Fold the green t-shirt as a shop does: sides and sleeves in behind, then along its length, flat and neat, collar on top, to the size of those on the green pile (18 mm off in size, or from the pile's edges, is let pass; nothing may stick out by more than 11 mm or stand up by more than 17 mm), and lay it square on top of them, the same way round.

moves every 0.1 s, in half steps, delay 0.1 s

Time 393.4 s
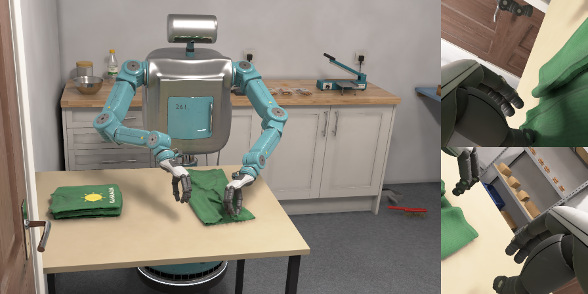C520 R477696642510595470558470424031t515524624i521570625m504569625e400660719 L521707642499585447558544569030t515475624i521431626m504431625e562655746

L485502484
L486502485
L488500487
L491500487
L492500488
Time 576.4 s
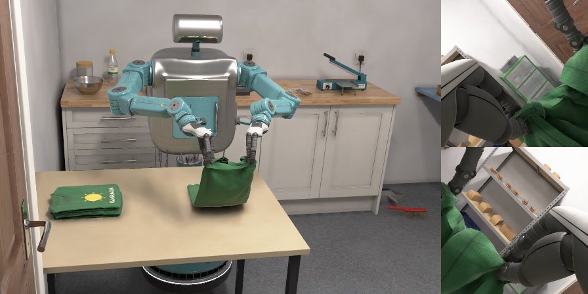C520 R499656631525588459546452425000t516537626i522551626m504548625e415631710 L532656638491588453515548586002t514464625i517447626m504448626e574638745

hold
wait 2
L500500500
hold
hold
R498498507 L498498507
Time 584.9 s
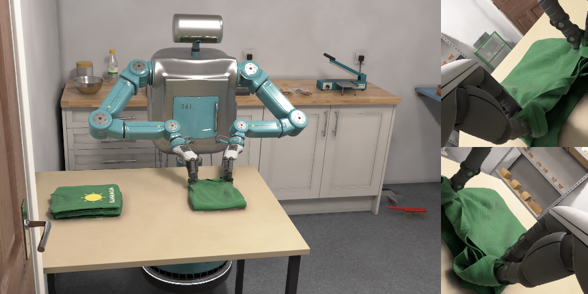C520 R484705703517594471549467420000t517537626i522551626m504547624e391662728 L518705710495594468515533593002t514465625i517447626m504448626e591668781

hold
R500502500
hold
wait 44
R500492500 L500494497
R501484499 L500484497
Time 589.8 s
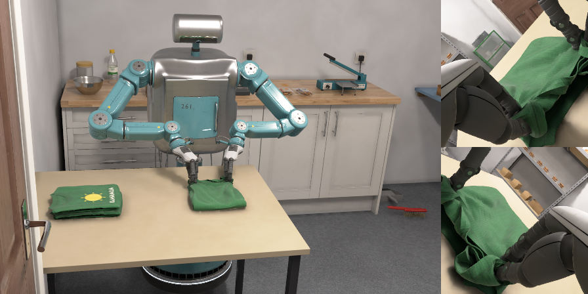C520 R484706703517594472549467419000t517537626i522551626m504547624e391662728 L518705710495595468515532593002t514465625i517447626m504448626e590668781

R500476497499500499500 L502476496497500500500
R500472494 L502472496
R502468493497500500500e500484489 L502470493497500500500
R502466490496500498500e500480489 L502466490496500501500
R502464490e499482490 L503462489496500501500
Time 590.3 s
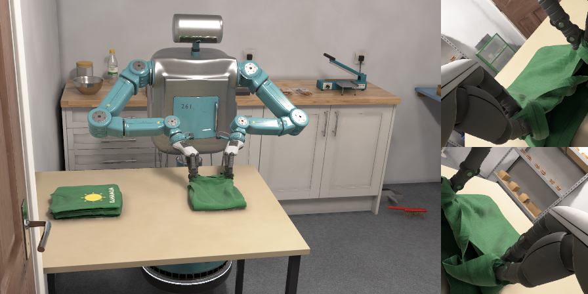C520 R484698701518594470549465420000t517537626i522551626m504547624e391659726 L518698708494594466515535592002t514464625i517447626m504448626e591666779

R502460487497500497500e499482490 L503460489496500501500
R503458486497500497500e499482487 L503460486
R503458483496500498500e500480489 L503458483497500500500
R504456480496500498500e500478489 L504456480494500500500
R504456477496500498500e500476489 L505456476
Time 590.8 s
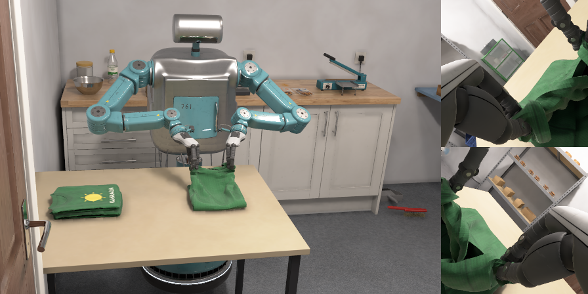C520 R485687697520592467548462421000t517537626i522551626m504547624e391654723 L519687704494592462515538591002t514464625i517447626m504448626e592662775

R505458473497500497500e502478487 L505458473496500501500
R507460472497500497500e502478487 L507460472496500501500
R507466472497500497500 L507466472496500501500
R505468470496500498500 L505468470496500501500
R505476470496500498500 L505474470497500500500e502480485
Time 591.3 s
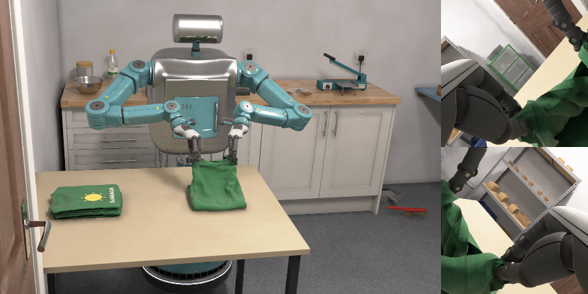C520 R487678690521591464548458422000t517537626i522551626m504547624e391648720 L520677697493591459515542590002t514464625i517447626m504448626e592658771

R505478470 L505478470497500500500
R507482472497500497500 L505482473497500500500
R507486475 L507486475496500501500
R504490477 L507490478
R502492482497500500500 L504492480
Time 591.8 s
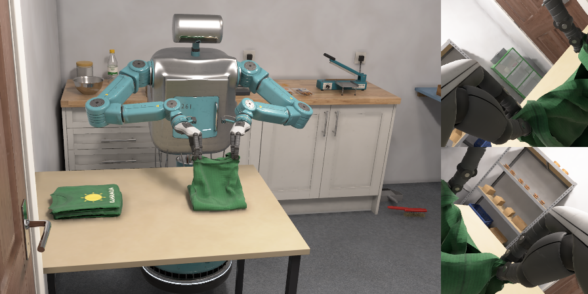C520 R488673683523590463547456423000t517537626i522551626m504547624e392646719 L522673690493590457515544589002t514464625i517447626m504448626e592654768

R502500490 L502502490
R501510499 L500512497
R500520503 L500520503
R498522504 L500520506
R497524506 L498524507
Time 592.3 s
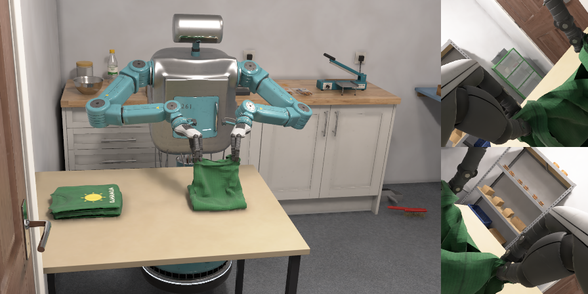C520 R488676682523590462547455424000t517537626i522551626m504547624e392648719 L522676689493590457515544589002t514464625i517447626m504448626e592656769

R497526508 L498526510
R498526513 L497526511
R498526515503500500500e498508504 L497526514501500499500
R497526517 L497526517
R497526517503500503500 L496526520504500499500
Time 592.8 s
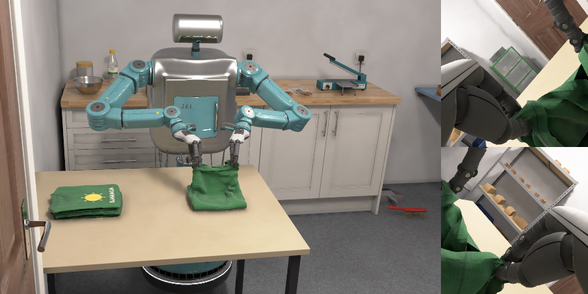C520 R488682685523590463547456423000t517537626i522551626m504547624e391651721 L521683692493590457515543589002t514464625i517447626m504448626e591660771

R496528520503500503500 L496526520
R498526518504500502500 L497526517503500500500e502506509
R497526517 L497528517503500500500
R495526515501500501500 L495526515503500500500
R497526514501500501500 L497524514503500500500
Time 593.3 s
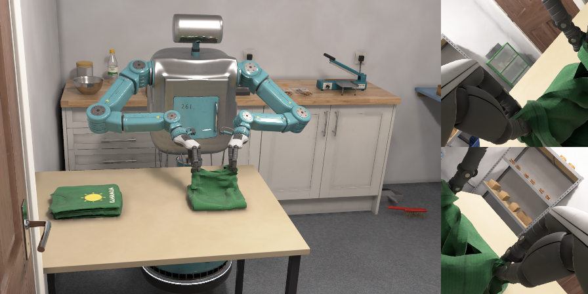C520 R487689690521591465548459422000t517537626i522551626m504547624e391655723 L520690697493591460515541590002t514464625i517447626m504448626e591662774

R497524514503500503500 L497522514503500500500
R498522513 L498520513
R498518510 L497520511501500499500
R498516507 L497516508
R498512507503500500500 L498512507
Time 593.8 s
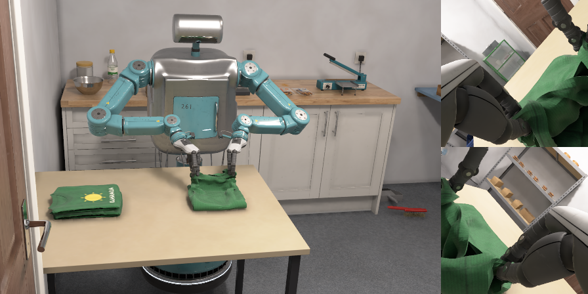C520 R486695693520592466548460422000t517537626i522551626m504547624e391658725 L520695700494592461515539591002t514464625i517447626m504448626e591664776

L500508503
R500502500500500500500
L500500500
hold
hold
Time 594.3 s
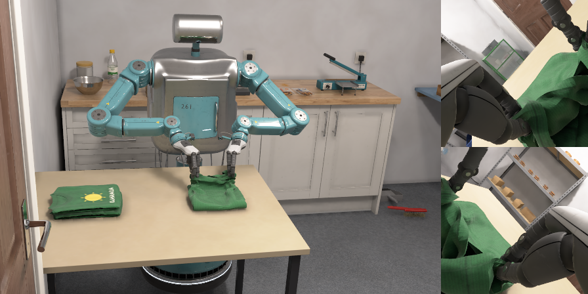C520 R486696693520592466548461422000t517537626i522551626m504547624e391658725 L519696700494592461515539591002t514464625i517447626m504448626e591665777

R500492500e500490494 L501492499
R500484500 L500484497
R500478497499500499500 L500478497
R500478497 L500478497
R500474494 L503474494499500501500
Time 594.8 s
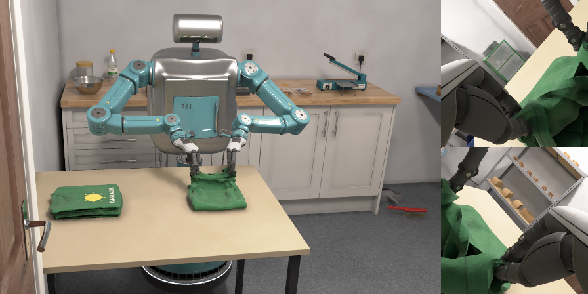C520 R486692693521592466548460422000t517537626i522551626m504547624e390656724 L520692700494592461515539591002t514464625i517447626m504448626e591663775

R502472493499500499500 L502472493
R503470492 L502470493497500500500
R502468490497500500500 L502468490497500500500e505482487
R503466489 L502466487
R503464489499500499500 L503466486497500500500
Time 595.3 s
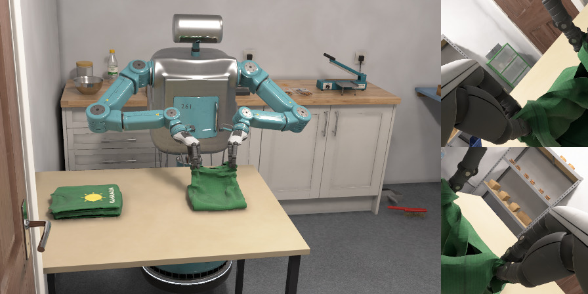C520 R486684691521591464548459422000t517537626i522551626m504547624e391652722 L520684697493591459515541590002t514464625i517447626m504448626e592660773

R503464486497500497500 L503466486
R502464485e500476489 L503464483496500501500
R504464480496500498500 L504462480496500501500
R505462476496500498500 L504462477496500501500
R505460473494500497500 L505460473496500501500
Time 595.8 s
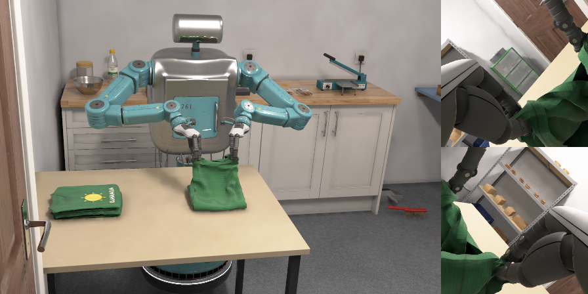C520 R488674686523590462547456424000t517537626i522551626m504547624e391647719 L521674693493590456515544588002t514464625i517447626m504448626e592656769

R505462470 L507462472496500501500
R507464466497500497500 L508464468496500501500
R508466465497500497500 L510466464494500500500
R507470463 L509472462e498478483
R507476461497500500500 L507476461497500500500
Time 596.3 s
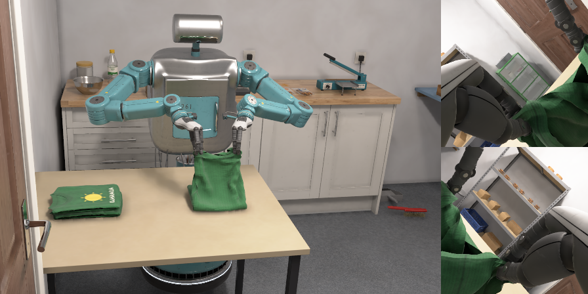C520 R489665677524588460546453425000t517537626i522551626m504547624e393643717 L523665684492588453515547587002t514464625i517447626m504448626e592651765

R509482459 L509482459
R509488456499500499500e510484490 L509488456
R509490454 L510490452
R509490451 L510490452
R510490452 L510490452
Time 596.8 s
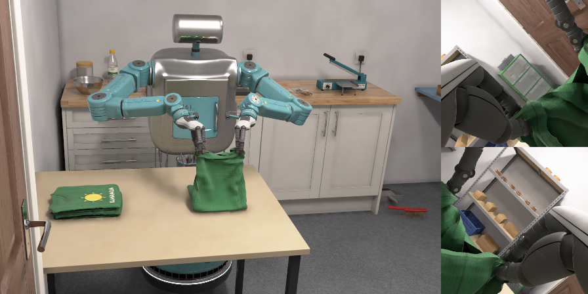C520 R491662666525588459546452425000t517537626i522551626m504547624e396639715 L525662672492588453515548587002t514464625i517447626m504448626e589648760

R510492452 L510492452
R510496455 L510496455
R509500459 L509498459
R507502463 L507502463e489490485
R506506465 L507508466
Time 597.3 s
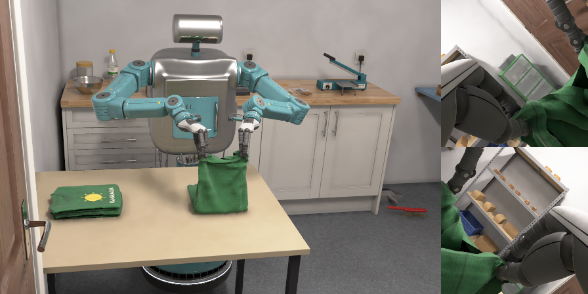C520 R494661654525588459546452425000t517537626i522551626m504547624e400638713 L527661661492588453515548587002t514464625i517447626m504448626e585646756

R507510469 L507512469
R507514472 L507516472
R505516476 L507516475
R504516477 L505516479
R504514480e510498499 L504514480
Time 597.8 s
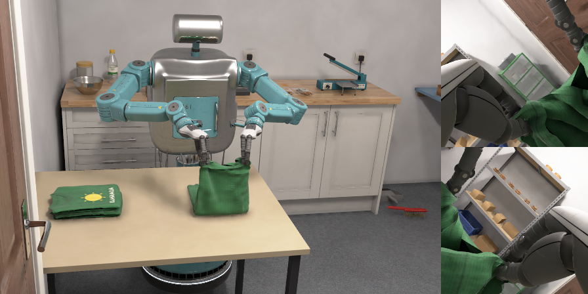C520 R495664647525588459546452425000t517537626i522551626m504547624e404639713 L529665654492588453515548587002t514464625i517447626m504448626e582647753

R503514483 L503512483
L502506490
hold
hold
hold
hold
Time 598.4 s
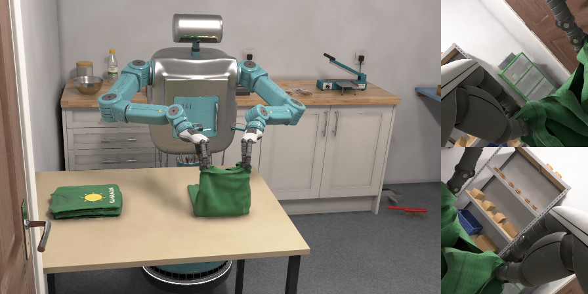C520 R496666645525588459546452425000t517537626i522551626m504547624e405639713 L529666651492588453515548587002t514464625i517447626m504448626e581647753

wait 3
R502496496 L500496497
R502490493 L502490493
R503484489 L503484489
R502482485 L503482486
R503480483 L503482483
R505482482 L504482480
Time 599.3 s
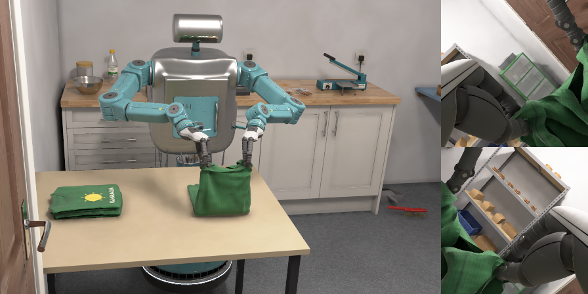C520 R496663642525588459546452425000t517537626i522551626m504547624e407637712 L530663649492588453515548587002t514464625i517447626m504448626e580644751

R505482479 L502482479
R505484476 L505484476
R504486475 L507486475
R505490473 L507490475
R505490473 L505490473
